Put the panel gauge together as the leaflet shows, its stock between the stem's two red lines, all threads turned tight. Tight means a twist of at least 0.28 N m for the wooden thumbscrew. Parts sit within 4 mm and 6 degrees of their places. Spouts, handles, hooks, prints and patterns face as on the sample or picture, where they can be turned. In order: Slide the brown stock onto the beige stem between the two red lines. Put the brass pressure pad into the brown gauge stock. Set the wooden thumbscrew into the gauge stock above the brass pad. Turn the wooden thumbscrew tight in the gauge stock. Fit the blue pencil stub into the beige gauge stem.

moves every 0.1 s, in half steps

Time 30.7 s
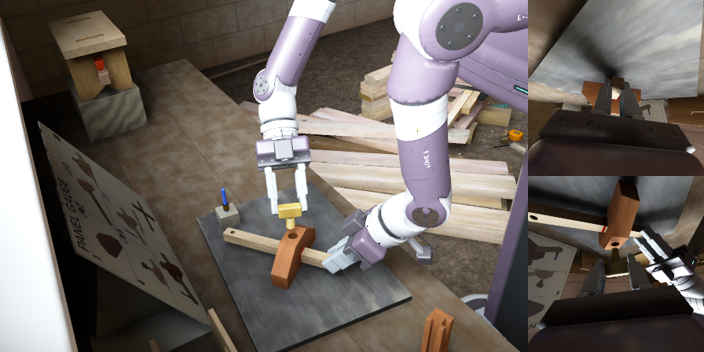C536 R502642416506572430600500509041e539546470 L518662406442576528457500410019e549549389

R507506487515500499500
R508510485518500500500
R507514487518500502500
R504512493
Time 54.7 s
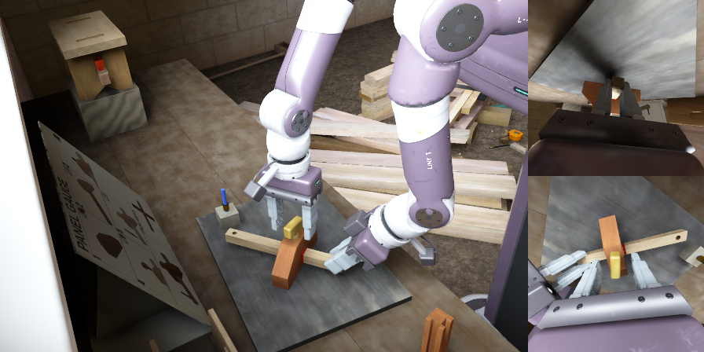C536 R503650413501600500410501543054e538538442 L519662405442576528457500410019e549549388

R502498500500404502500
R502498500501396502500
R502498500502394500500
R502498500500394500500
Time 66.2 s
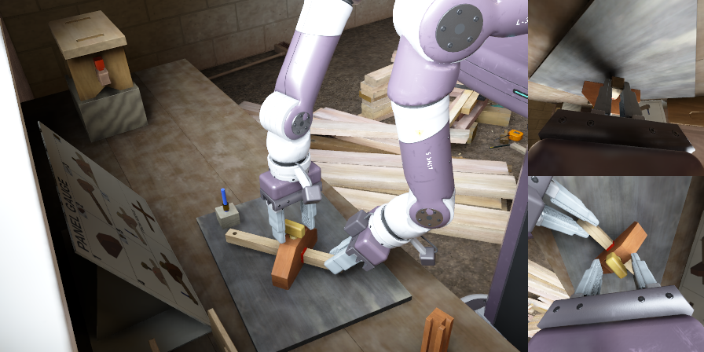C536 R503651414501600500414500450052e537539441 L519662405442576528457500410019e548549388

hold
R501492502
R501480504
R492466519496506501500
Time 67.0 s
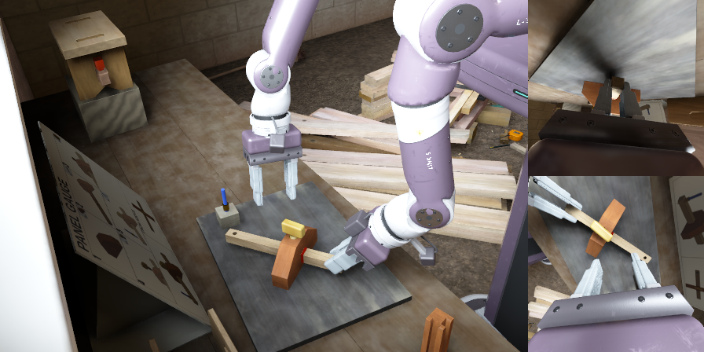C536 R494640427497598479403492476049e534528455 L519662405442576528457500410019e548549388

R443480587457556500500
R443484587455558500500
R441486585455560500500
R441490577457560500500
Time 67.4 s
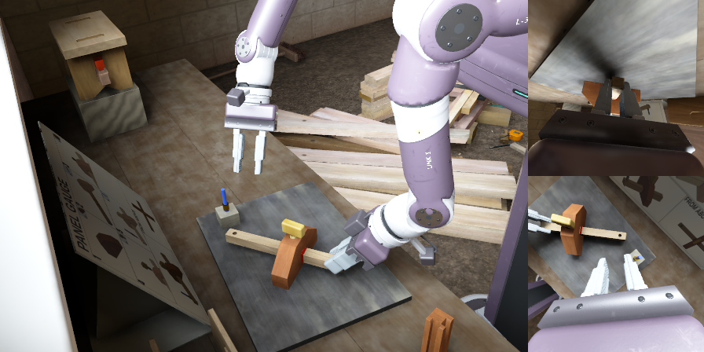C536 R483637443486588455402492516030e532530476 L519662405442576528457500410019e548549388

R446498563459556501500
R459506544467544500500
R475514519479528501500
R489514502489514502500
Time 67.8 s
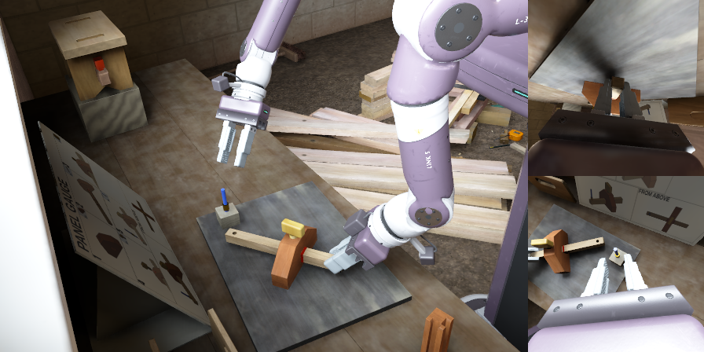C536 R474639453469576443413500548030e532538486 L518662405442576528457500410019e548549388

R497506497
R503500497500502500500
hold
hold
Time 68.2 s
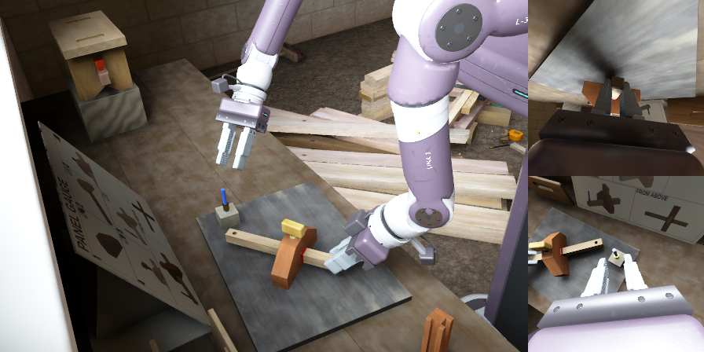C536 R473640452468575443413501550030e532539486 L518662405442576528457500410019e548549388

hold
hold
hold
R503498497
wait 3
R500508492
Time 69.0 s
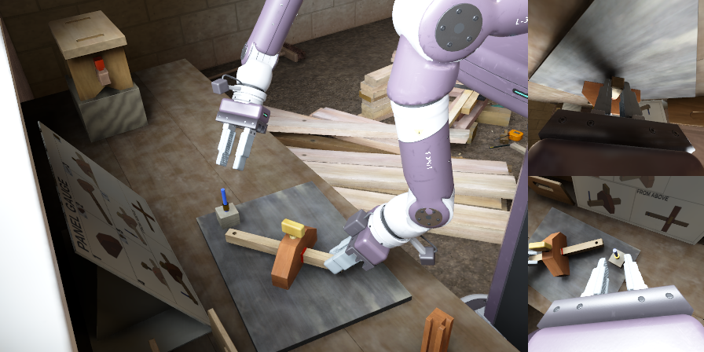C536 R473640452468575443413501550030e532539486 L518662405442576528457500410019e548549388

R496518483
R492530473
R489538469501500502500
R488538471
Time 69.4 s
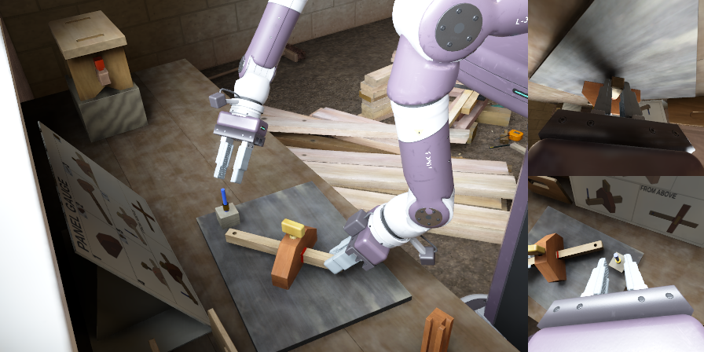C536 R471646447468575443413500550030e530545483 L518662405442576528457500410019e548549388

R489534475
R492528482
R495520485
R498510491
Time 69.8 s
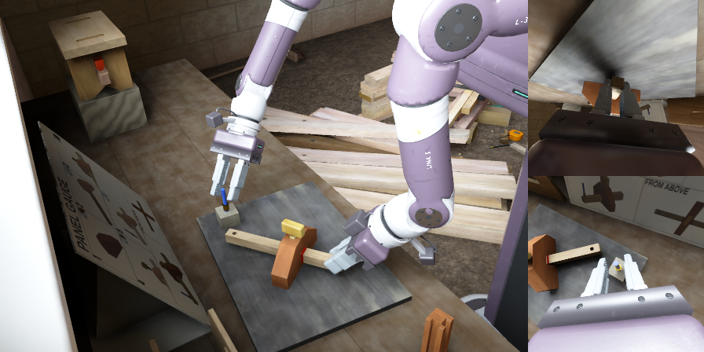C536 R469653443467575443413500550030e528552480 L518662405442576528457500410019e548549388

R501502496
hold
R502496500500500500470
hold
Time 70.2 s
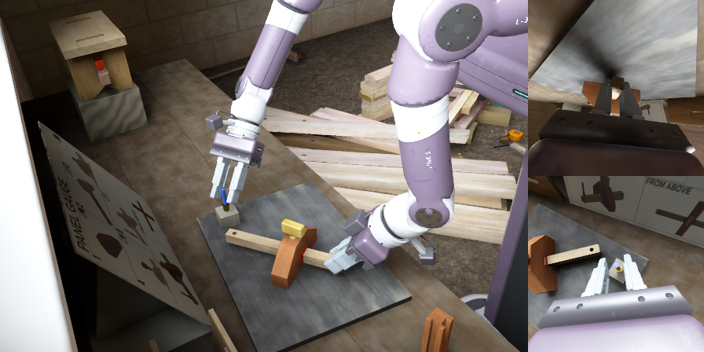C536 R469653443467575443413500550015e528553480 L519662405442576528457500410019e548549388

hold
hold
hold
hold
R502482499
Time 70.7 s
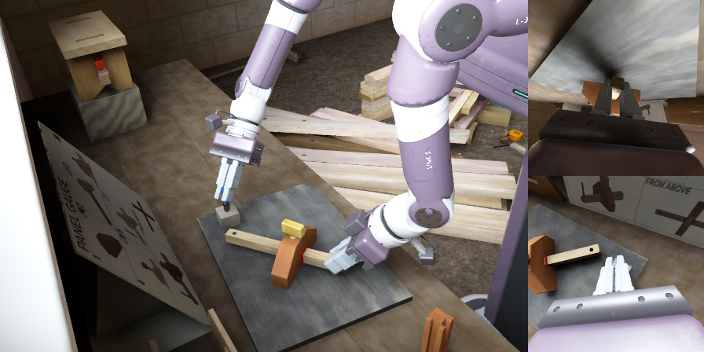C536 R469653443467575443413500550007e528553480 L518662405442576528457500410019e548549388

R505464497
R509440488498498501500
R518430477498494501500
R532448458496484501500
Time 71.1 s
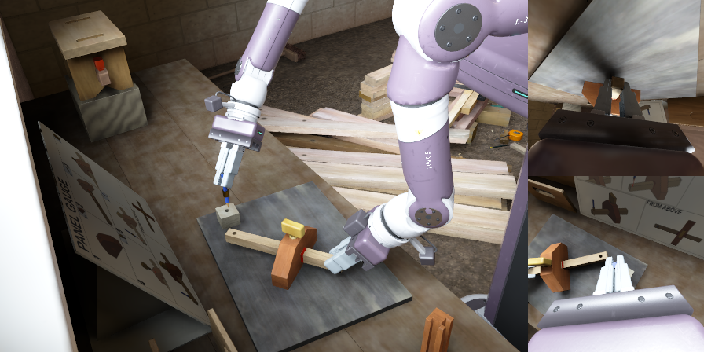C536 R471641440468574441412499547007e530544479 L519662405442576528457500410019e548549388

R544478443496476501500
R535504449496480501500
R516514469496488501500
R505512487
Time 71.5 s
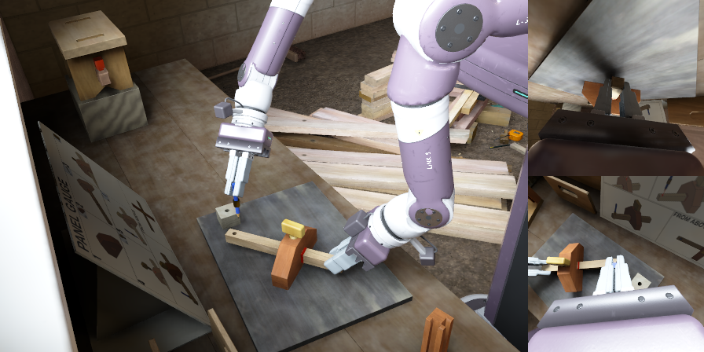C536 R476642431475572436407500536007e531543476 L518662405442576528457500410019e548549388

hold
hold
hold
hold
hold
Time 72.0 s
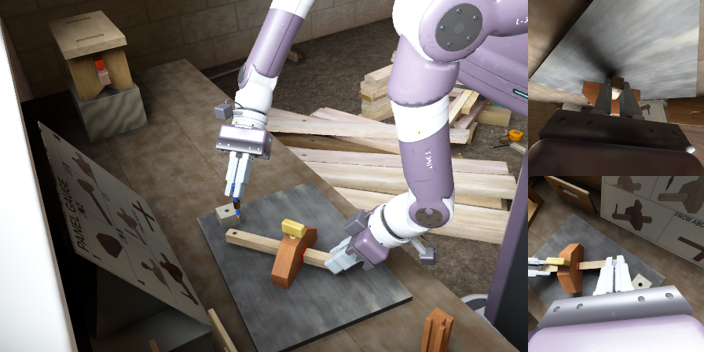C536 R476643431475572436407500536007e531544476 L519662405442576528457500410019e548549388

hold
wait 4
R499500494500500498500
R495502486499500496500
R492504480498500491500
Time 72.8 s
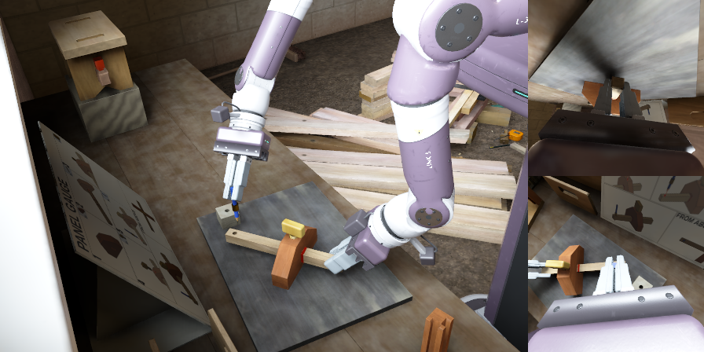C536 R475643429477573435407502536007e530545475 L519662405442576528457500410019e548549388

R491504475498500491500
R491506477498500491500
R493510484
R500512492499500498500
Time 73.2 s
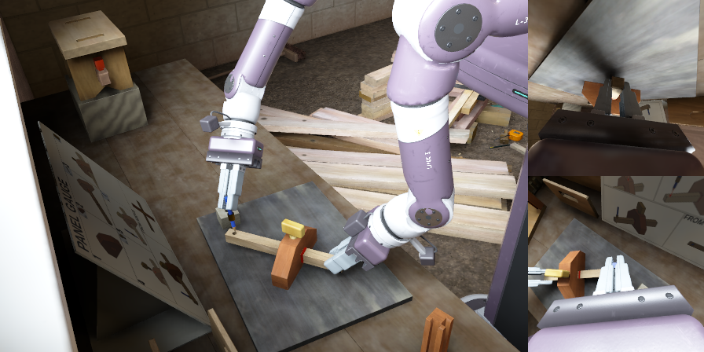C536 R473646425481573434407508536007e527548473 L518662405442576528457500410019e548549388

R505514497 L502498500
R506512499
R506512499
R504510499
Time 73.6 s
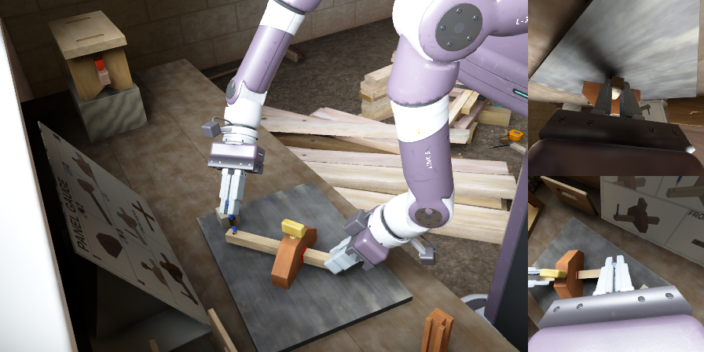C536 R473648425480573434407508536007e526551472 L519662405442577528457500410019e548549388

R506512499
hold
R506506499
hold
hold
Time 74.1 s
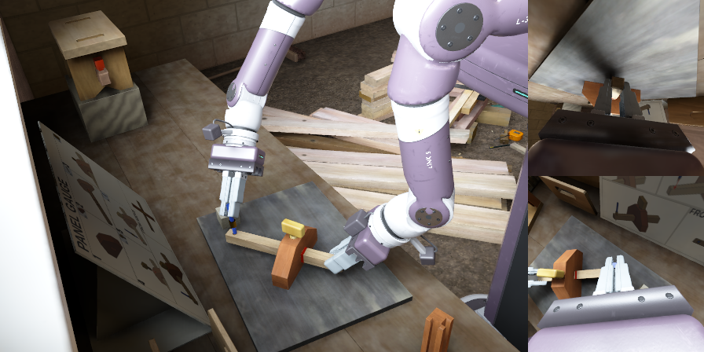C536 R473649425480573434407508536007e526552472 L519662405442576528457500410019e548549388

hold
R504506499501500496500 L500500500
R500508500501500494500 L500502500
R500508502500500498500
R500506502501500502500
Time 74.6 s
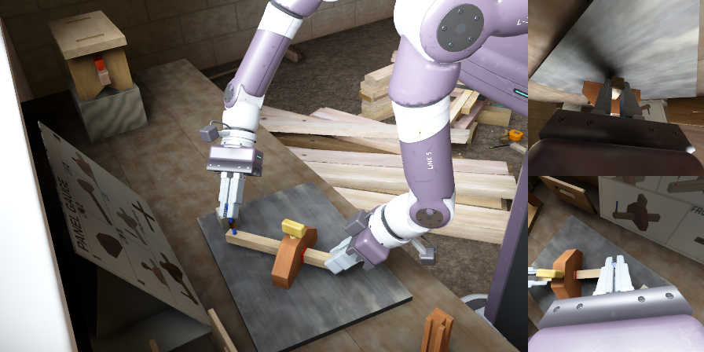C536 R473650425482573434407509536007e525553472 L519662405442576528457500410019e548549388

R504504499503500507500
R507502497504500509500
R509502498502500509500
R511502498503500507500
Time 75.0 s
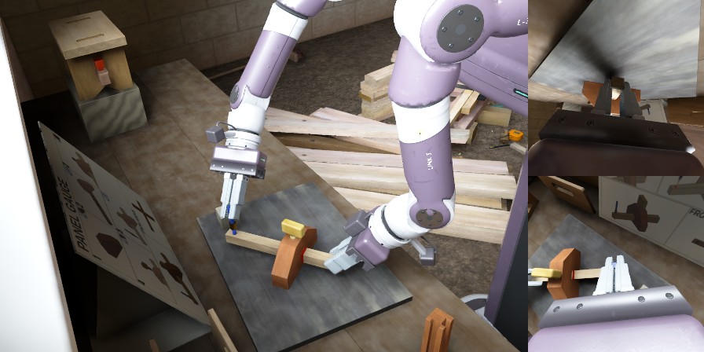C536 R474650424477573435407503536007e527553472 L519662405441576528457500410019e548549388

R508504500501500504500
R506508499
hold
hold
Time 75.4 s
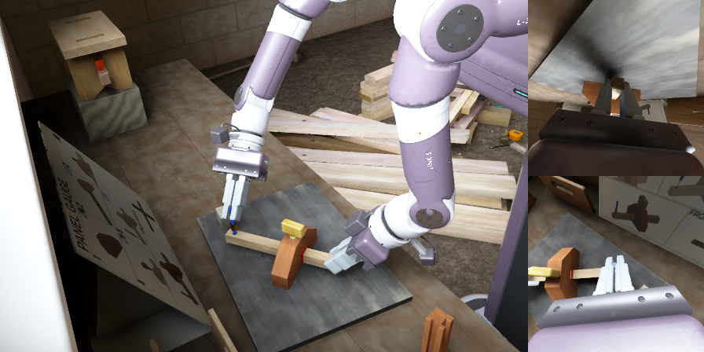C536 R474651424475572435407501536007e528553472 L518662405441576528457500410019e548549388

hold
hold
R504508501 L502504500
R504516501500500500500 L502506500
R504520501
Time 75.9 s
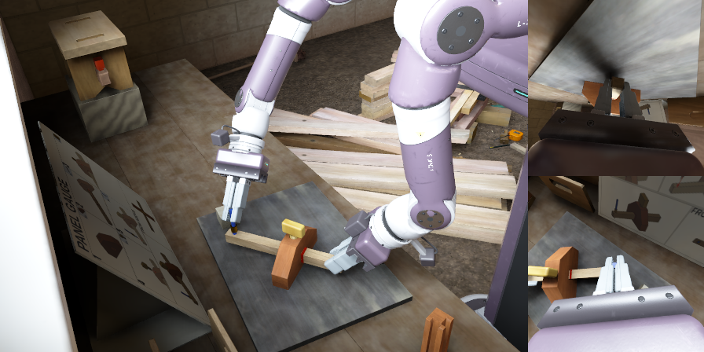C536 R474652424475572435407500536007e528554472 L519662405441575529457500410019e548550388

R504518501
R504512501
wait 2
L502504499
R502504500 L502500499
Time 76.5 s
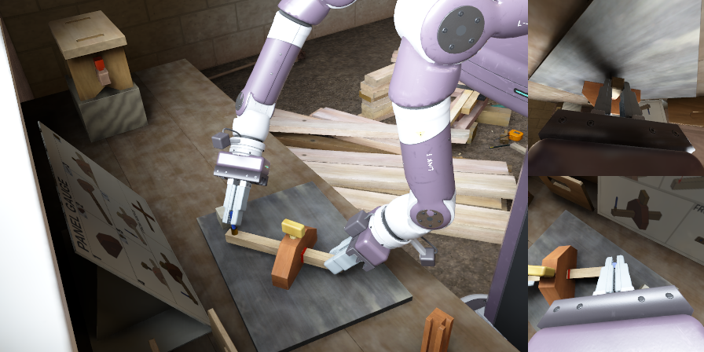C536 R474654424475572435407501536007e528556472 L519662405441576528457500410019e548549388

R502502500502500500500 L502498500
R502500499502500500511 L502496500
hold
hold
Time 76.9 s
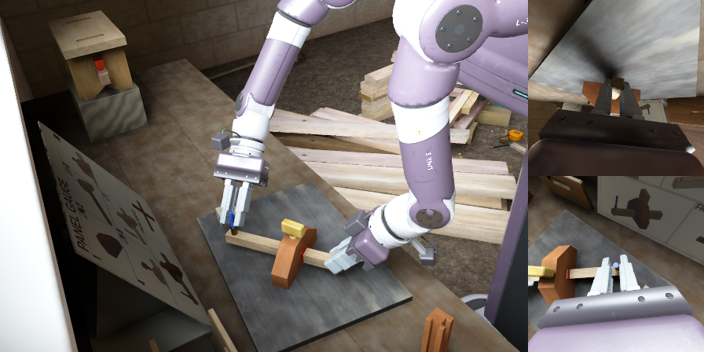C536 R474654424475572436407501536018e528556471 L518662405441576528457500410019e549549388

R501496502500500502500
R503494503 L502498499498500500523
R506486510
R511474521500500500525
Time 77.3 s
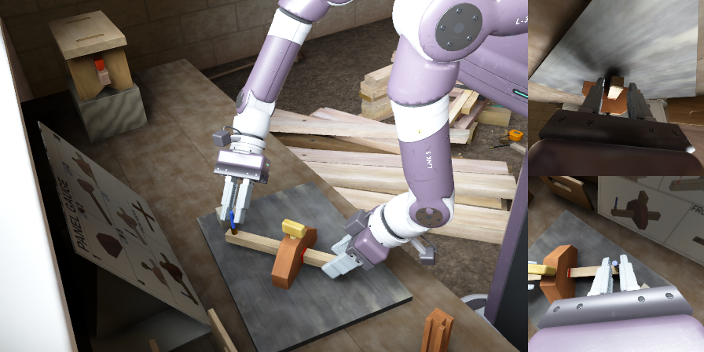C536 R474652426475572435407500536018e529555472 L518662405442576528457500410042e548549388

R516448537 L502498500
R520424546 L504496501
R522410548 L511486496
R522412544 L520470492
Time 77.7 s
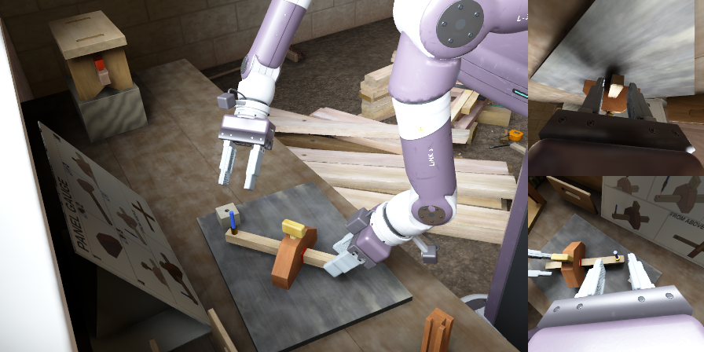C536 R478637435474572435407500537043e532541478 L520660405442576528457500410042e549548388

R517430533 L532444485
R512454519 L542422479
R506478508 L546412478
R503492503 L542412479
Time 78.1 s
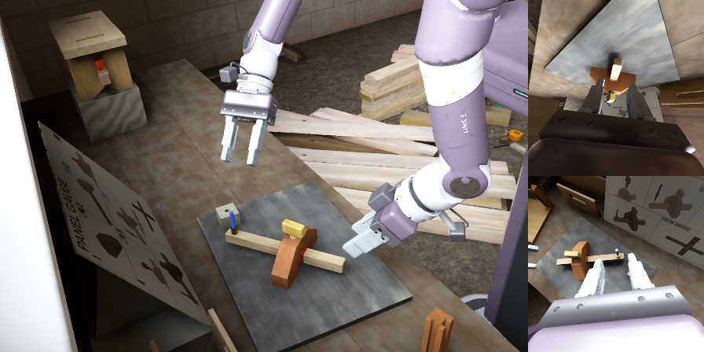C536 R480629439475572435407500536043e535531481 L528644401441576527457499410042e553534383

L532432485
L523456491
L513478497
L504492499
